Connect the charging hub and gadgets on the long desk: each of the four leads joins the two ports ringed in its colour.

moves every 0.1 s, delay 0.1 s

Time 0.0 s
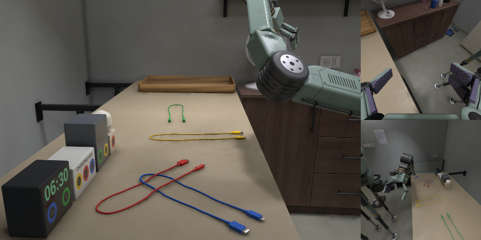C515 R583515546546570554578496438120e557528443

hold
B503502496
B512507487
B524514474
B535521462
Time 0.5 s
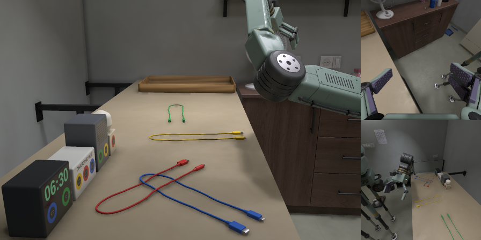C515 R582515547548571552576496435120e552528444

B544526452
B550528446
B554529442
B554530442
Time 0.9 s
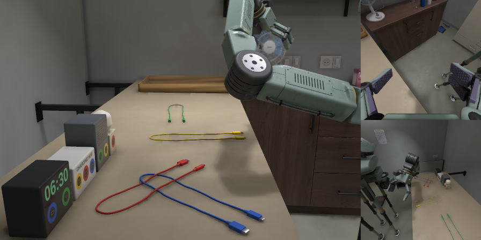C515 R578515547555571545566496425120e538528448

B550528445
B546526450
B538521459
B526515471
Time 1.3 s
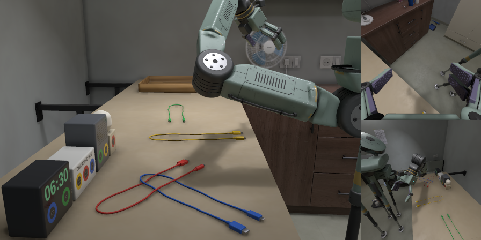C515 R574515548562570536553496416120e517528458

B515509483
hold
hold
hold
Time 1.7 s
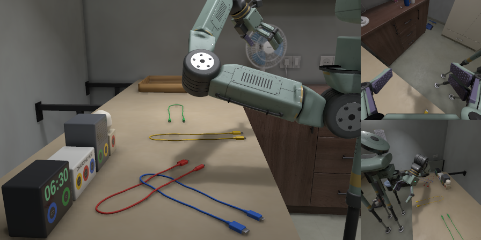C515 R573515549563570533550496413120e511528462

hold
hold
hold
hold
R495504494500500500460
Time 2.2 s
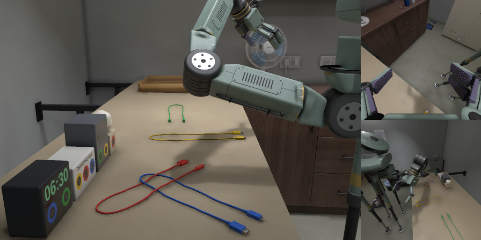C515 R573515549563570533550496413120e511528462

R489509486500500501460
R480515474499499504460
R472520464498498508460
R468522459495497514460
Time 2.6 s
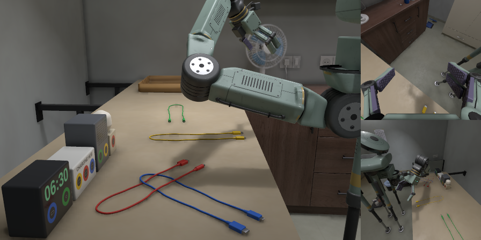C515 R568518543561572533551497414108e509531456

R469522458493496520460
R470521458493495524460
R469521458493494525460e511474454
R469521459492493525463e516470450
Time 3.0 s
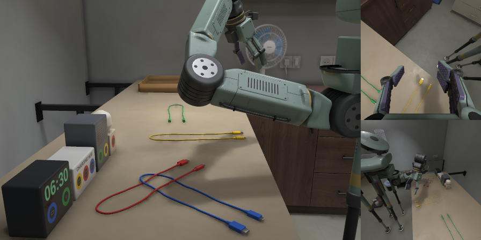C515 R555528525537588531556505417072e509529438

R469522458492493524500e516480454
R468522458493493522500e519485453
R467523458494493520500e524486449
R467523457494494518500e523494452
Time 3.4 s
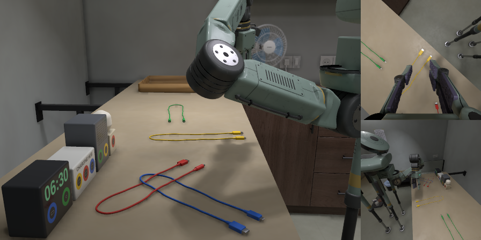C515 R541538507501597523560518422036e516520416

R466523456495494516500e529496450
R464525455495494513500e529503451
R465524455496494509500e527512457
R464524457496494504500e530510458
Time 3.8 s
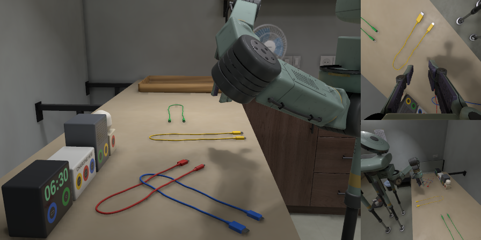C515 R526548488476596515562527426035e527519394

R464524457497494500500e529512465
R464524457497494496500e525514471
R464525458497495492500e523508477
R464525460497495487500e513509486
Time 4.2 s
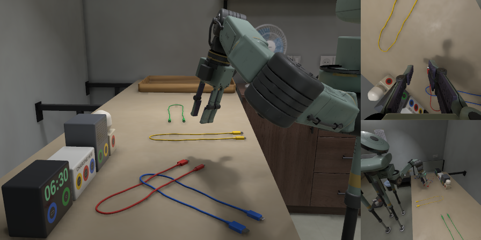C515 R510559469474596509568524431035e539525378

R466524464498495483500e502512494
R474523474499496483500e498501501
R483521483499497486500e497494504
R491517492499499492500
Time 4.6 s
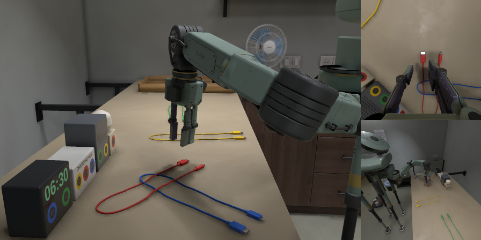C515 R495570453499600505576504435035e542527375

R497513498
R500507501500500500500
hold
hold
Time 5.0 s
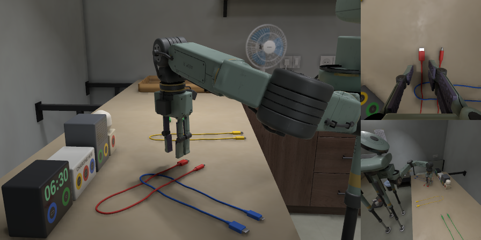C515 R494575452504600504576500435035e541529375

hold
R500501500500500500491
R501502501
R502504502
R503504502
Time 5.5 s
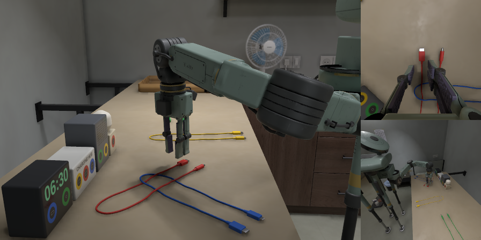C515 R494575452503600504576500436028e541529375

R503504502500499500500
R502504502
R502504502
R503504502
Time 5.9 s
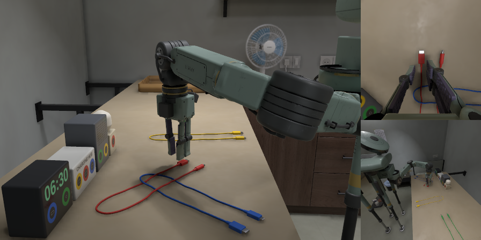C515 R495577453503600504577500436026e541530375

R503504502
R502504502
R501504501
R501505501
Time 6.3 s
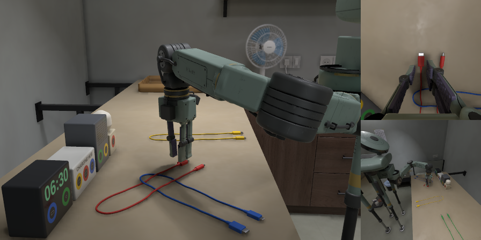C515 R496579454503600504577500436026e541530375

R501505501
R501505500
R500505500
R500506500
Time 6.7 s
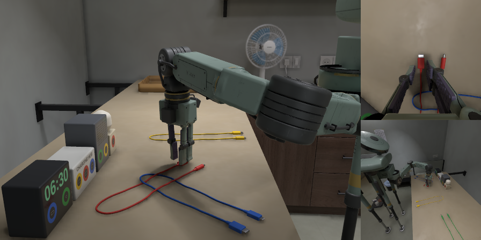C515 R497581454504600504577500436026e541531375

R500506500
R500505500
R500505500
R500505500
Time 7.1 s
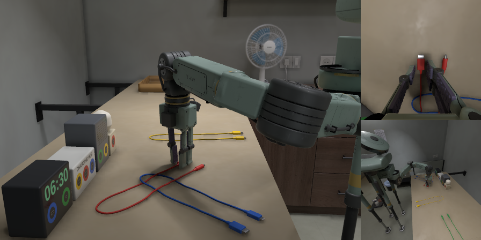C515 R497583454503600504577500436026e541532375

R500505500
R500500500
hold
hold
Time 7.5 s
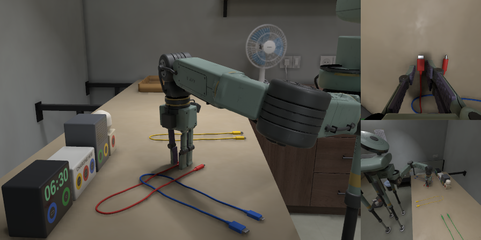C515 R497584454503600504577500436026e541532375

hold
hold
hold
R500500500500500500473
hold
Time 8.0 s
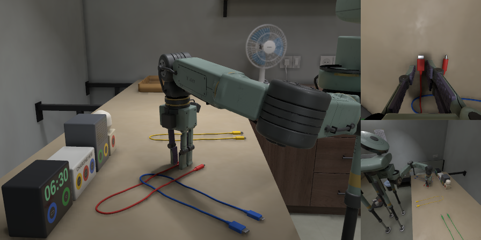C515 R497584454503600504577500436026e541533375

hold
hold
hold
hold
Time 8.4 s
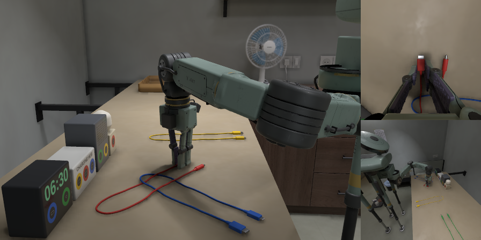C515 R497584454503600504577500436016e541533375

hold
hold
R500492500500499501500
R499483499500498502500
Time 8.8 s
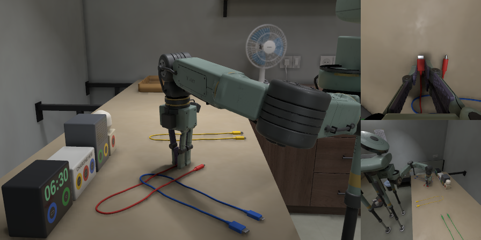C515 R497583454503600504577500437016e541532375

R497477495499490509500
R495476491499481517500
R493480488500475522500
R492487487503473522500
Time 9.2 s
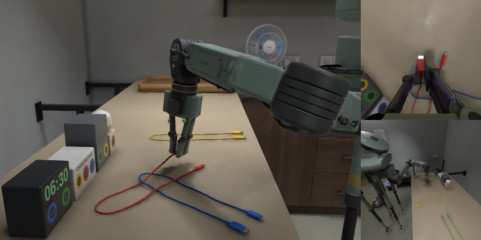C515 R495573451481598501588518457016e549524371

R490491486506472522500
R488493485508471521500
R487494484511471520500
R486496482514471519500e521513486
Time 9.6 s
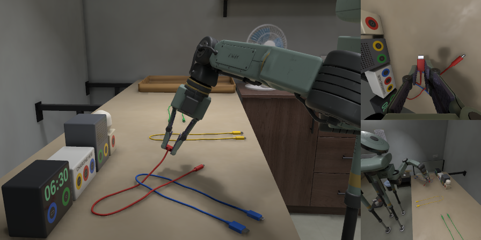C515 R490570445455589498589545494016e558522367

R485498481517472516500
R484499482519473514500
R482499481521474511500
R481500480523473508500
